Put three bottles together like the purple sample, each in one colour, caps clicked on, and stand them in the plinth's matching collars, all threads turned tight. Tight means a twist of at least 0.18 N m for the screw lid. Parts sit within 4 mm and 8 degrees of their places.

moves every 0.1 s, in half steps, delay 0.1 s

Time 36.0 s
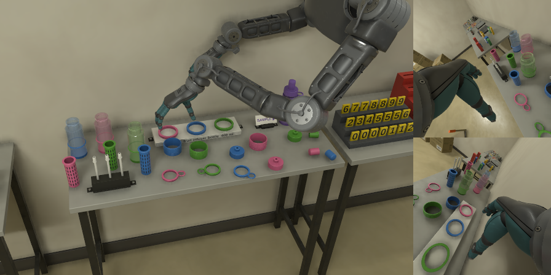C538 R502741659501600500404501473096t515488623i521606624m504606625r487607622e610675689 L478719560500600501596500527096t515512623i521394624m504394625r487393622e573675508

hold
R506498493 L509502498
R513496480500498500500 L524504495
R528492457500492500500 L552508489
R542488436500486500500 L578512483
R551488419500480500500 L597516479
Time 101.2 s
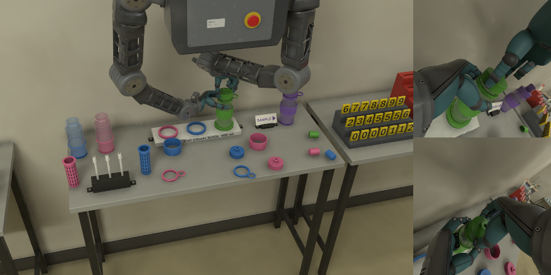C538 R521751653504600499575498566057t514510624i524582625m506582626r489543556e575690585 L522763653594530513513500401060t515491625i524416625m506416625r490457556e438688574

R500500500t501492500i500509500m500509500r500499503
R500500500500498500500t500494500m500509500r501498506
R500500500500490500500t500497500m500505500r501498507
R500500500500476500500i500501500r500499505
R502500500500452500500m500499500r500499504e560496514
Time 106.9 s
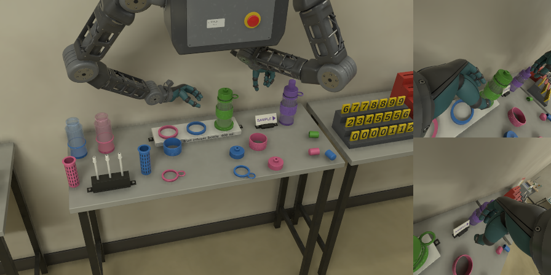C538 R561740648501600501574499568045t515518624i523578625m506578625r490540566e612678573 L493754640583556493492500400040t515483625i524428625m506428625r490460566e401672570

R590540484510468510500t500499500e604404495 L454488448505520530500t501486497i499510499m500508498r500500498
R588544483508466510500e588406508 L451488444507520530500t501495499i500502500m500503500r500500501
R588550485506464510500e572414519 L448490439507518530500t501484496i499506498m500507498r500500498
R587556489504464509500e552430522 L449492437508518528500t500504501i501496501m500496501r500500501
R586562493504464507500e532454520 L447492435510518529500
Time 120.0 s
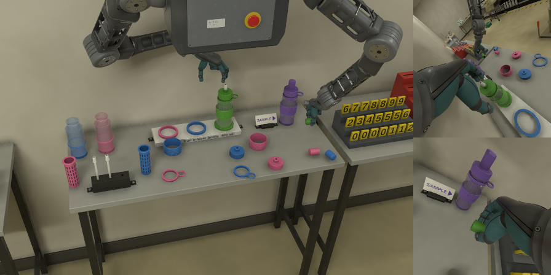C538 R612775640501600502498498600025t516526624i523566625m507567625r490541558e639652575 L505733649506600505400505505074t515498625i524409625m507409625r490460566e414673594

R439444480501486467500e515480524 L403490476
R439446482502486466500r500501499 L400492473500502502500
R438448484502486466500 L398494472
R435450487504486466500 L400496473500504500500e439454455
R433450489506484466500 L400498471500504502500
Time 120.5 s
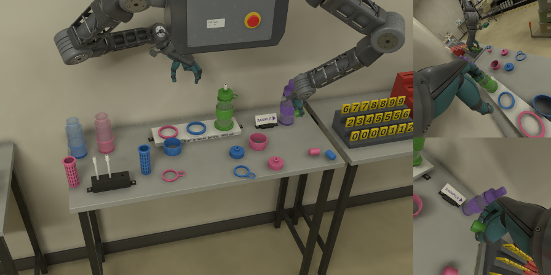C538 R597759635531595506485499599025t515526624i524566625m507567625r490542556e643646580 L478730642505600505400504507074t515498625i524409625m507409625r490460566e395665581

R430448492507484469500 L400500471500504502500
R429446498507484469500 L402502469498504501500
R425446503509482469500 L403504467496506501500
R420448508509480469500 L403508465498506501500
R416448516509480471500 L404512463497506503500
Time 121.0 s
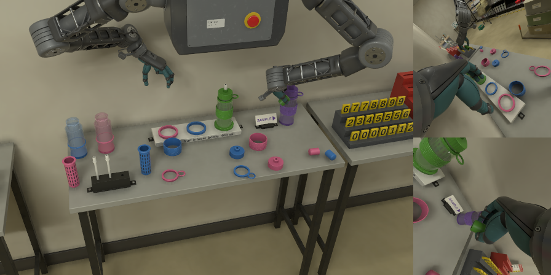C538 R576743635557579521467499595025t515526624i524566625m507567625r490543556e632661574 L449731632504600504401504512074t515498625i524409625m507409625r490460566e380649566

R413448521511480472500 L401512465495506503500
R412454525513480472500 L403514465496506501500
R412462525513480472500e433558513 L404514463498506501500
R414472527515482473500t502512497r500501500 L403516465498506501500
R414480527517482471500 L403518467498506501500
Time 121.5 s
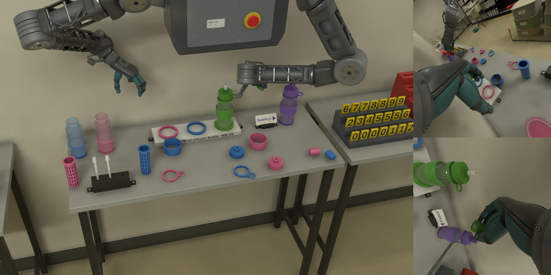C538 R554731641569561539452499588025t515526624i524566625m507567625r490543556e618674574 L425734623503600501402503517074t515498625i524409625m507409625r490460566e376641559

R415488523517484471500 L403520465497506503500
R419494522517486471500 L403520465
R418500524518486473500 L404522470500504502500
R421508523518486473500 L405524468500504502500
R427518522518488473500 L405524468500504502500
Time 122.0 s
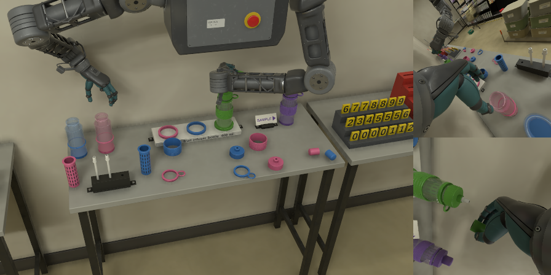C538 R531727648575533557440499580025t516526624i524566625m507567625r490543556e597686579 L399740613502600500402502522074t515498625i524409625m507409625r490460566e374636554

R438526519515490479500 L405526468
R462528512509494488500 L410528471500504502500
R485524505505498495500 L424530474
R498514501 L447528482
L470522489500502502500
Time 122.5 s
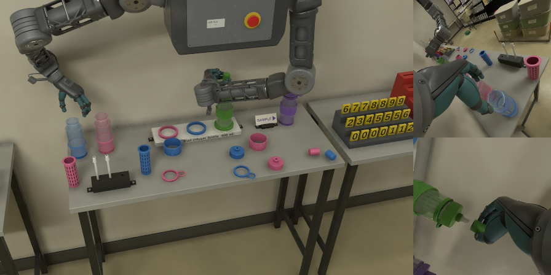C538 R520733652575515564435499576025t516526624i524566625m507567625r490543556e582690584 L375747605501600499403502524074t515498625i524409625m507409625r490460566e375639555

L488512497
L498504500
hold
hold
R498514500488500499500t500515496i499493498m499492497
R498526500478500499500t501525492i498488496m499487494r500499501
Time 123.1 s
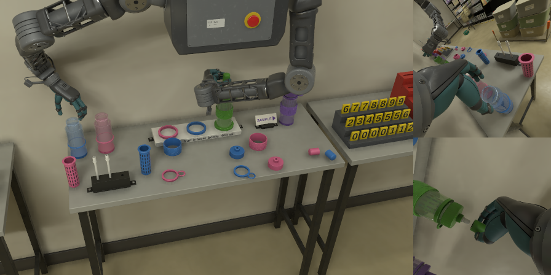C538 R520733652575516564435499576025t516526624i524566625m507567625r490543556e582690585 L373749604501600499403501525074t515498625i524409625m507409625r490460566e376641556

R500522502475498502500t502529489i498486495m499485493r500499500
R501514506474498506500t503530489i498486495
R503510507473500508500i498486496r500500499 L500500500
R503510507477500509500
R503506505487500505500
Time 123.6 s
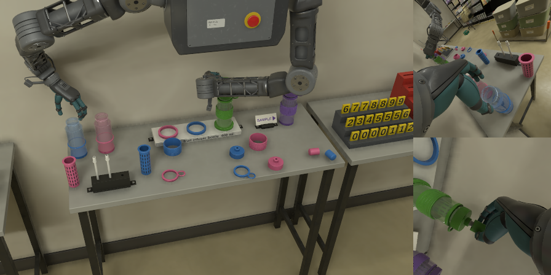C538 R520739653574534558434516574023t516527624i524566625m506566624r490543556e584689583 L373749604501600499403501525074t515498625i524409625m507409625r490460566e376641556

hold
hold
hold
R500502502
R500504502
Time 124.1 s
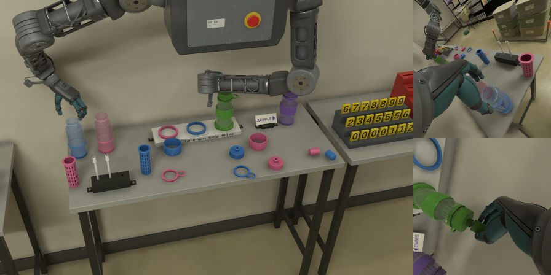C538 R520740653573538557434518573023t516527624i523566625m506566624r490543556e584689583 L373749604501600499403501525074t515498625i524409625m507409625r490460566e376641556

R498504500
R497502495
R497502495
R499502496
R499504496506500501500
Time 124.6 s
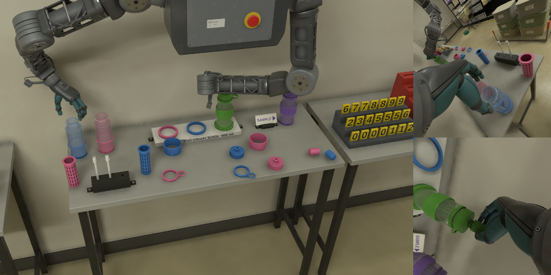C538 R520740653573537557434518573023t516527624i523566625m506566624r490543556e583690583 L373749604501600499403501525074t515498625i524409625m507409625r490460566e376641556

R499504494514500501500
R499506496519500498500
R499508498520500494500
R499508498520500492500
R499508498518500494500
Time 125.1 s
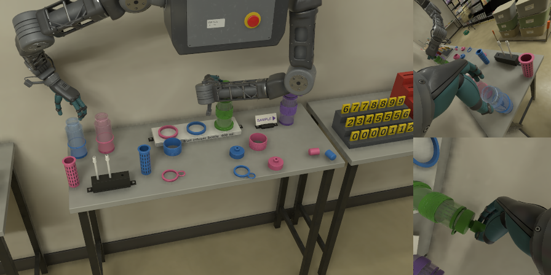C538 R519742652574527562434508575023t516527624i523566625m506566624r490543556e582690583 L373749604501600499403501525074t515498625i524409625m507409625r490460566e376641556

R500506498511500496500
R500502500
hold
hold
R500506500501500502500t503535486i498483494m499483493
R500512500505500505500t505545477i497477491m499478490
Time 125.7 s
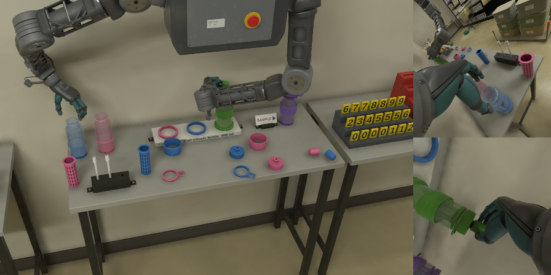C538 R519742652574521563434504575023t516527624i523566625m506566624r490543556e579690584 L373749604501600499403501525074t515498625i524409625m507409625r490460566e376641556

R500516500509500506500t505546476i497476490m499477489
R500518498510500509500t507547474i497475490m499475488
R503520497510500510500t509548474
R505522497506500508500t512548474i496478491
R505516497500500502500t513548474
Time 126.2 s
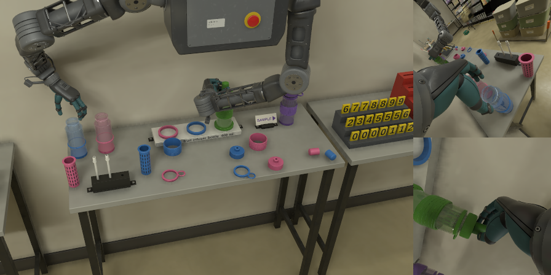C538 R519744652573521565435493575021t508527624i525562624m506565624r490543556e577690585 L373749605501600499403501525074t515498625i524409625m507409625r490460566e376641556

R505510497493500496500
R506500499486500491500
R506494499484500488500
R504492499486500489500t513548474i497478490m498476489
R502492500490500491500
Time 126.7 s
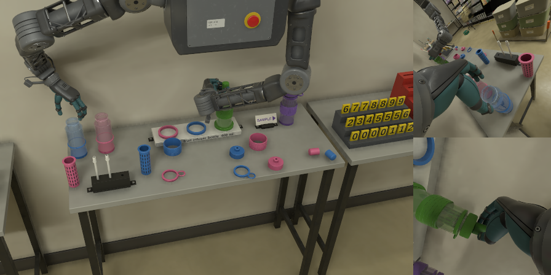C538 R519744652574521564434499575021t509527624i523562625m507565624r490543556e578690585 L373749604501600499403501525074t515498625i524409625m507409625r490460566e376641556

R500494500
R500496500
Rt508548474
hold
Rt505538484i499482493m496482492
